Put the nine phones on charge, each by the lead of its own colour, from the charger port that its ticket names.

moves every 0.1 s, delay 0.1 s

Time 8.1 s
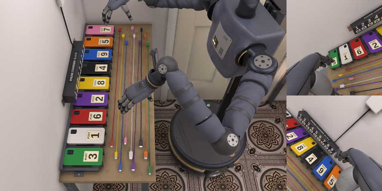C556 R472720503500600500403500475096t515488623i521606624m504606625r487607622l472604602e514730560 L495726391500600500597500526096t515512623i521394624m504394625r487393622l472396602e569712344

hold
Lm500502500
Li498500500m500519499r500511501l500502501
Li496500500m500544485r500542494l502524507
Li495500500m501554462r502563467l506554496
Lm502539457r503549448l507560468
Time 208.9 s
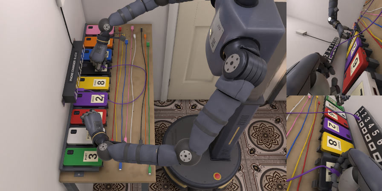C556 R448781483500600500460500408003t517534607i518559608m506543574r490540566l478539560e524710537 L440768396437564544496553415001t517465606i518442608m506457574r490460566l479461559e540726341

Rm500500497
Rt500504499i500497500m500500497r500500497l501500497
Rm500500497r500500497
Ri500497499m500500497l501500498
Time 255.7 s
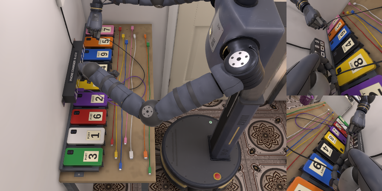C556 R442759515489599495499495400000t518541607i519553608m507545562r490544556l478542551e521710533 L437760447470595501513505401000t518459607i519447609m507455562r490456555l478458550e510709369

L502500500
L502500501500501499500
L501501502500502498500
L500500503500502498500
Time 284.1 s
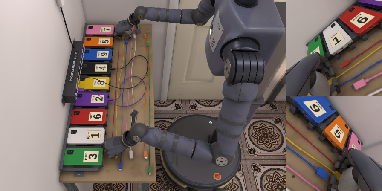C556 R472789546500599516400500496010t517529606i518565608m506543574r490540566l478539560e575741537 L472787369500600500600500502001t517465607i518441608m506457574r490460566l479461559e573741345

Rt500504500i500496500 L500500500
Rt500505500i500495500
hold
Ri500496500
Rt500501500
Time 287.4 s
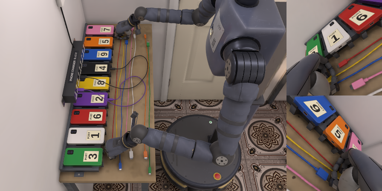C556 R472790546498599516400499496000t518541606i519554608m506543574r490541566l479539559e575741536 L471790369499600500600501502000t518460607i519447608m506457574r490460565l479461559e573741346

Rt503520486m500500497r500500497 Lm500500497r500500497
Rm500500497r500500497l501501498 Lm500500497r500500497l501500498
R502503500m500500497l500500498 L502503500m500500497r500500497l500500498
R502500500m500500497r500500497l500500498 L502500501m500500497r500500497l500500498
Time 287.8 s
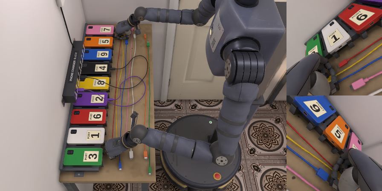C556 R471790545499599516400499496000t518541606i519554607m506543570r490541562l479539556e575741536 L471790369499600500600501503000t518459606i519447607m506456569r490460561l479461556e573741346

R501495500m500500497l500500498 L501495501m500500497l500500498
R501489499m500500497r500501497l500501498 L500489501t503481487i504518488m500500497r500499497l500499498
R500487499t503517489i504484489m500500497l500501498 L500487500t502485490i503514491m500500497l500499498
R500490499t502512492i503488492m500500497r500501497l500501498 L500489500t501489493i502510494m500500497l500499498
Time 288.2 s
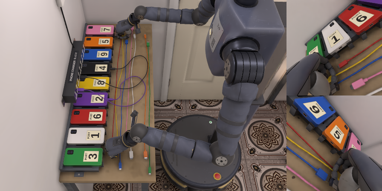C556 R472787545499599516400500496000t518541606i519553608m507543566r490541559l479540553e576741537 L472787369500600500600500502000t518459606i519447607m506456566r491460558l479460553e573741346

R500493500t501510494i502491494m500501498l500501498 L500493500t501490494i502509495m500499498r499499499
Rr499501498 Ll500499499
R500500500m500501499l500501499 Lm500499499r499498499
Ri502490494r499502500 Lm500499500
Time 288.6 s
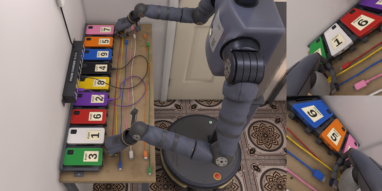C556 R472784545500599516400500497000t518541606i519554608m507544563r490542556l478541551e576740538 L472784369500600500600500502000t518460607i519447608m506456563r490459556l478459551e572741345

hold
Rr500501500
hold
hold
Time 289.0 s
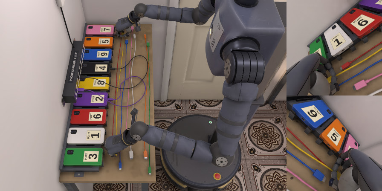C556 R472784545500599516400500496000t518541607i520554608m507545562r490543556l478542550e575740538 L472784369500600500600500502000t518460607i519447608m506455563r490457556l478458551e572741345

hold
Re499504492
Re498509483
Re497509480
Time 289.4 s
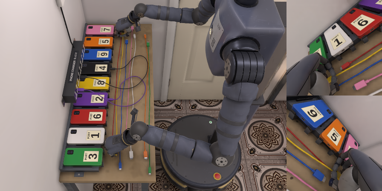C556 R472784545500599516400500496000t518541607i520554608m507545562r490543556l478542550e575741536 L472784369500600500600500502000t518460607i519447608m506455563r490457556l478458551e572741345

hold
hold
hold
hold
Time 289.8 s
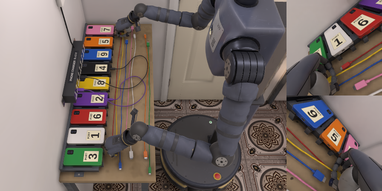C556 R472784545500599516400500496000t518541607i520554608m507545562r490543556l478542550e574743531 L472784369500600500600500502000t518460607i519447608m506455563r490457556l478458551e572740345

hold
R500499500 L500499500
R502496500502500500500 L502496500498498500500
R505492500504501500500 L505492500496496500500
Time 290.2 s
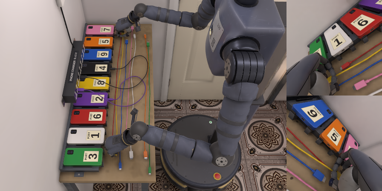C556 R472784545500599516400500496000t518541607i520554608m507545562r490543556l478542550e575743531 L472784369500600500600500502000t518460607i519447608m506455563r490457556l478458551e572740345

R513488499505501500500 L513488499494495501500
R523487498506501500500 L523486497493495501500
R537490496505501501500 L536489495495496500500
R547494494e546501495 L547494493t501488493i502511494
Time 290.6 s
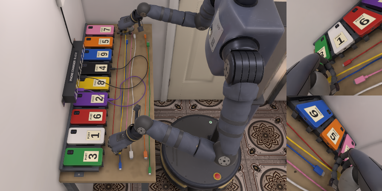C556 R477780545500597523400500498000t518541607i520554608m507545562r490543556l478542550e580744531 L477780368500600492600501509000t518460607i519447608m506455563r490457556l478458551e577741346

R552496493t501511493i501489493m500500501e550498494 L552496492499500500500t502486491i503512492
R553497492t501513492i501487492e552493494 L553497493t502484489i503514490
R553498493t502515490i502485490e553489493 L553498493t503482487i504516488
R553499493500500499500t502517488i503484488e554484491 L553499493t503480486i504518487e556476496
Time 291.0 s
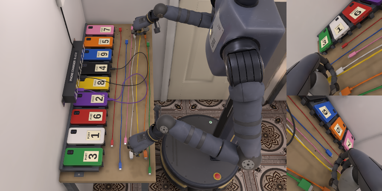C556 R499777542499597525400499498000t518541607i520554608m507545563r490543556l478542550e602743529 L499777365500599490599501511000t518460607i519447608m506455563r490457556l478458551e598736341

R554500493t502519487i503482487e554480489 L554500493t504479484i505519485e556471500
R554500493500499499500t503521485i504481485e554475487 L554500493t503480486i504518487
R553500493 L554500492t502484489i503514490m500500499r500499499l500499500
R552500494t503519486i504482487 L552500493500501500500t501489493i502510494l500499499
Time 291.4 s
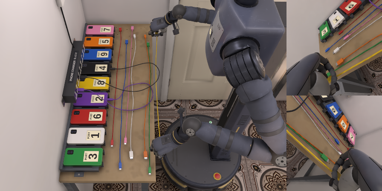C556 R523777539499597525400500498000t518541606i519553608m507545563r490543556l478542550e627734524 L523777362500599490599501510000t518459607i519448608m506455563r490457556l478458551e622723340

R546499494500499500500t502515490i503486490m500501499r500500499 L547500494
R536498494t501511494i502489494m500501498 L537498494
R512494496500499500500t501510494i502490494m500500499 L512494496500501499500t501489493m500500501l500501501
R486490497500498499500 L486490497500502499500r500500501
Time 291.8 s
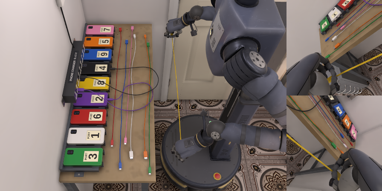C556 R543776536498597526400499496000t518541607i519553608m507546562r490543555l478542550e646719517 L543776359499599490600502510000t518460607i519447608m506455562r490456555l478457550e641705343

R463487498500497499500m500500501 L463488498500503499500
R451487499500496499500 L450487500500505500500l501500500e451525467
R447490499500493500500 L447489503500508500500e442522465
R447492498500490500500r500500501 L448492504500510500500e439516468
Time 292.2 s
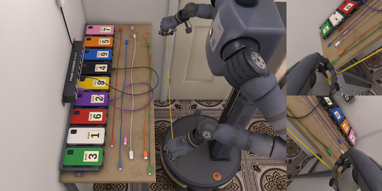C556 R530771535498597526400500492000t518541607i519553608m507545562r490543555l478542550e635727525 L530771358499599490600502504000t518460607i519447608m506455563r490457556l478458551e629711333

R450494497500487500500t502512493i503489493 L450495506500513500500t501488492i502511493e440509472
R453496496500484500500t502514491i503487491 L453497508500515500500t501486491i502513492e443502476
R461497494499483500500t502516489i503485489 L461497510500517500500t502484489i503515490e452496481
R469497492499483500500t503518488i504483488 L469496512500518500500t503482487i504516488e460493485
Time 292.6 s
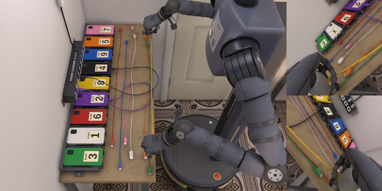C556 R508768533493597525404501473000t518541607i519553608m507546562r490543556l478542550e611734540 L508769361498599490599501485000t518460607i519447608m506455563r490457556l478458551e602715320

R476497490499482501500t503519486i504482486 L476496513501518501500t503480486i504518487e466491487
R480496488500481501500t503521484i504480484 L479496514501518501500t504478484i505519485e470492490
R481494486500481501500i505480485 L481495516501518500500
R481493485499482500500t503519486i504482486 L481493519501519500500
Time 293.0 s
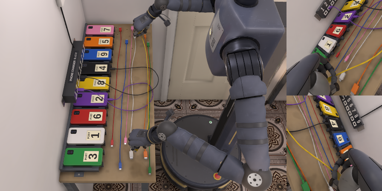C556 R496767529487597522415501448000t518541607i519553608m507546562r490543556l478542550e598731550 L496767367495599491591501459000t518459607i519447608m506455563r490457556l478458551e586712315

R481492483499482500500t503517488i504484488r500500499e472495509 L480492521501519500500
R481490480500481500500t502516490i503485490e470497506 L481490523500518500500
R482489479500481500500t502514491i503487491 L482489525500518501500
R481489479499482500500t501512493i502489493 L481489525501519501500t503480485i504518486
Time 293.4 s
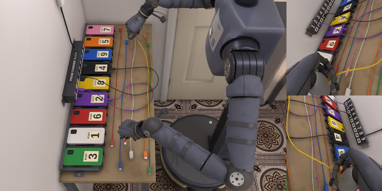C556 R487764521482597517433501426000t518541607i519553608m507546562r490543555l478542550e585728555 L487764376493599492576501435000t518459607i519447608m506455563r490457556l478458551e572712315

R479491477499482500500t502514491i503487491 L478490527501518500500t502484489i503515490m500500499r500500499
R475492474500483501500t502516489i503485489 L474491529501518499500t501488493i502511493
R470495471500484501500t502518488i503483488 L469492532501517499500t502486491i503513491
R466497468500485500500t503520486i504482486 L465493535501517500500t502484489i503515490
